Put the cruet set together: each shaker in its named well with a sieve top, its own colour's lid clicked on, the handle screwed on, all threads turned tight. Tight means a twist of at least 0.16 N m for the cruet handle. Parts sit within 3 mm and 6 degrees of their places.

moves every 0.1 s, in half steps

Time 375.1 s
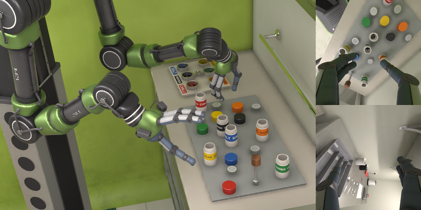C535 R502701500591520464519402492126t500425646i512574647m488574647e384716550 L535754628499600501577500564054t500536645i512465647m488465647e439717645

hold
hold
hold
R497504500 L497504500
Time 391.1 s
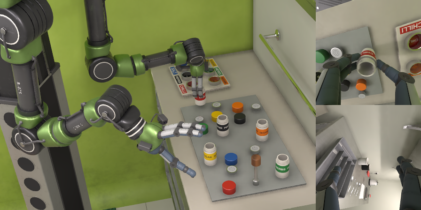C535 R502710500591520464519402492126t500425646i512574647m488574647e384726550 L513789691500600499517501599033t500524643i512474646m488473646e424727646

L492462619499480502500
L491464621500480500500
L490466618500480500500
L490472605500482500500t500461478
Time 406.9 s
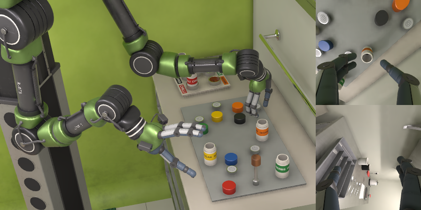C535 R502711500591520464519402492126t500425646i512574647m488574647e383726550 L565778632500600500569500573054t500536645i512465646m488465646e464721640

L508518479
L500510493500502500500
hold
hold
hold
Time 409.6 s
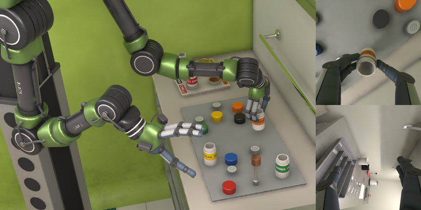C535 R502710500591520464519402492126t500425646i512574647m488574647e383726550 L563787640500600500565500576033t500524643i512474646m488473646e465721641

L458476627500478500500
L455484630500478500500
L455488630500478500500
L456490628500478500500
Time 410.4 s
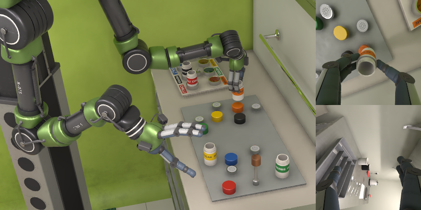C535 R502710500591520464519402492126t500425646i512574647m488574647e384726550 L550783684500600499543501590033t500524643i512474646m488473646e454724652

L455488630500478500500t500460477
L455488630500478500500
L456488628500478500500
L458488629502478501500
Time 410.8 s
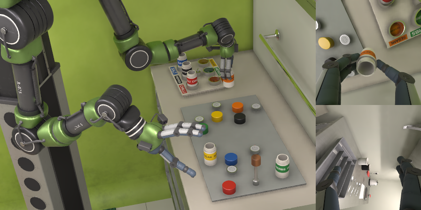C535 R502710500591520464519402492126t500425646i512574647m488574647e384726550 L543781706500600498531502595033t500524643i512474646m488473646e453724656

L458490627502478501500
L461494614500480500500
L465496598501482498500
L475508568501486498500
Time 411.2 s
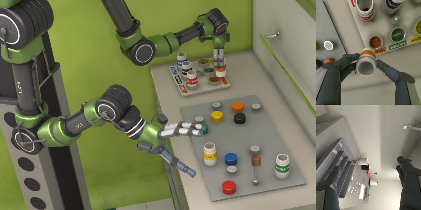C535 R502710500591520464519402492126t500425646i512574647m488574647e384726550 L537780725500600498520502598033t500524643i512474646m488473646e456723662

L483514542
L489514519502496501500
hold
L496502499
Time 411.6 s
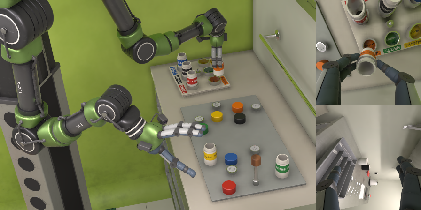C535 R502710500591520464519402492126t500425646i512574647m488574647e384726550 L536782729500600498517502599033t500524643i512474646m488473646e457722665

hold
hold
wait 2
L483508503
L471518507
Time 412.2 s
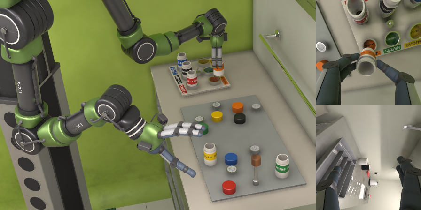C535 R502710500591520464519402492126t500425646i512574647m488574647e384726550 L536783729500600498517502598033t500524643i512474646m488473646e457722664

L467526509t500461478i500538482
L474528506
L483526503
L490526500
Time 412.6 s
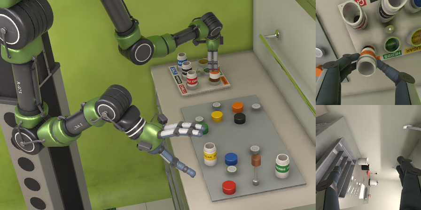C535 R502710500591520464519402492126t500425646i512574647m488574647e384726550 L531787731500600498517502599033t500524643i512474646m488473646e454723664

L496526499
L497526498
L497526498
L497524498
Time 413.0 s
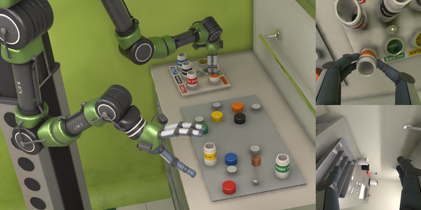C535 R502711500591520464519402492126t500425646i512574647m488574647e384726550 L531792731499600498517502598033t500524643i512474646m488473646e454723664

L497516498
L497508498
L497502498
hold
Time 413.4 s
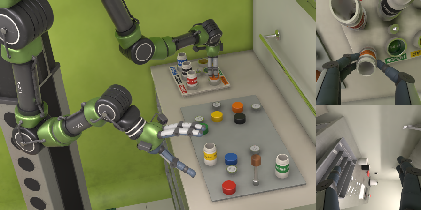C535 R502710500591520464519402492126t500425646i512574647m488574647e384726550 L531794731500600498517502599033t500524643i512474646m488473646e455723664

hold
L497500498t500478492i500521493m500522493
L497500498500502500500t500499500i500501500m500501500
Lt500501500i500499500m500499500
Lt500502499i500497500m500497500
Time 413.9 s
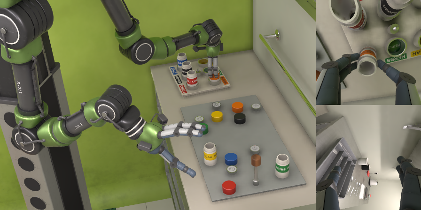C535 R502710500591520464519402492126t500425646i512574647m488574647e384726550 L531794731499600498518502598038t500527644i512472646m488471646e455723664

Lt500502499i500496500m500496500
Lt500506500i500493500m500494500
L496500499501500498500t500508501
L496496499504500498500t500508502m500496500
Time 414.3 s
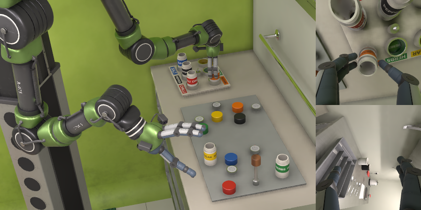C535 R502711500591520464519402492126t500425646i512574647m488574647e384726550 L531794731500600499518501598050t500533644i512466646m488466646e455723664

L496472499t500504502
L496444495503498500500
L496412485500500500500i500499501
L493400468500504500500
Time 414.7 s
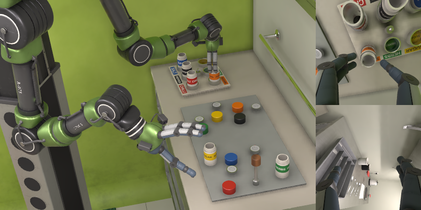C535 R502710500591520464519402492126t500425646i512574647m488574647e384726550 L531785730500600500518500598054t500536645i512464646m488465646e453723663

L488414433500512500500
L485444396500518500500
L482476370500524500500
L480492361500524500500
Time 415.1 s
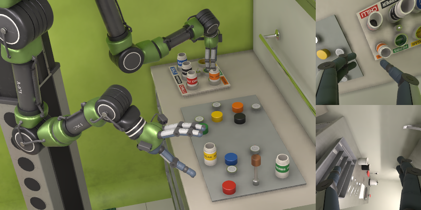C535 R502711500591520464519402492126t500425646i512574647m488574647e384726550 L529775713500600501528499596054t500536645i512464647m488465646e446726656

L481500360500526500500
L481502360499526502500
L481504360497526500500
L481504360497526500500
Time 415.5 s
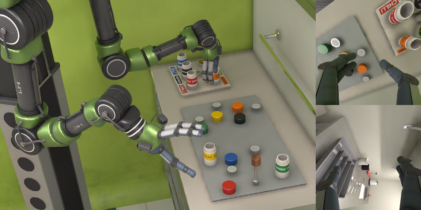C535 R502710500591520464519402492126t500425646i512574647m488574647e384726550 L527775690500600501542499591054t500536645i512464647m488465646e434727649

L480504359498524499500
L480504359498526499500
L480502359498526499500
L481502360497526500500
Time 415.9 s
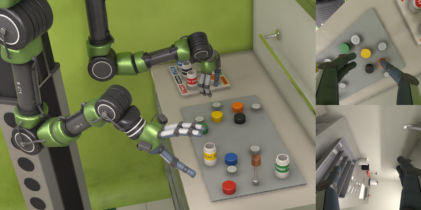C535 R502710500591520464519402492126t500425646i512574647m488574647e384726550 L524776667501600501555499583054t500536645i512464647m488465646e425727648

L481502360499524502500
L482504358499524502500
L482504358500524500500
L481504357497526500500
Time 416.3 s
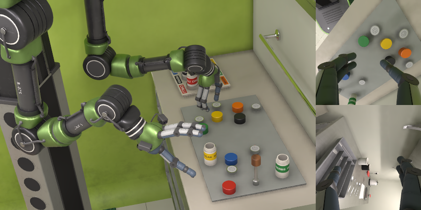C535 R502710500591520464519402492126t500425646i512574647m488574647e384726550 L521776644500600501566499575054t500536645i512464647m488465646e422727650

L481502357497526500500
L481502357497526500500
L484502356497526500500
L483504361497524500500
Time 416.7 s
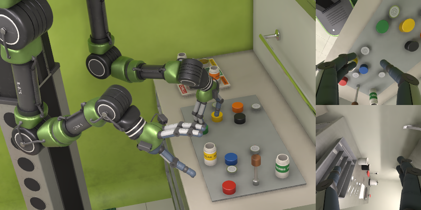C535 R502710500591520464519402492126t500425646i512574647m488574647e384726550 L518776620500600501577499564054t500536645i512464647m488465646e426727651

L485504372497522500500
L485508389499520502500
L490516420500514500500
L491522450500508500500
